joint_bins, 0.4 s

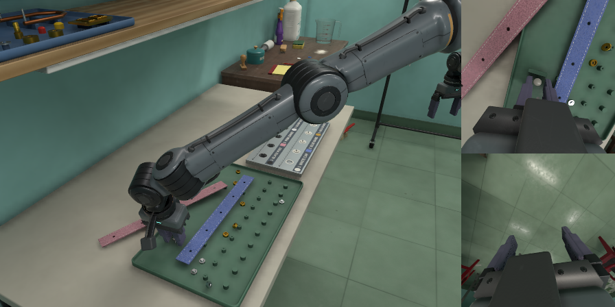R joints 17 1 3 84 -1 -101 -2, 527 -268 46, 0 0 -100, 0 -100 0, 94. L joints -5 73 -85 18 29 62 81, 114 834 27, 24 -16 -96, -54 -84 1, 25. Torso joints 480. Base. Camera -502 835 627, 83 -19 -52, -23 -97 -1

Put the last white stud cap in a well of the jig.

128 128 128 128 128 128 128 255 130 124 131 123 120 132 120 67 128 128 128 128
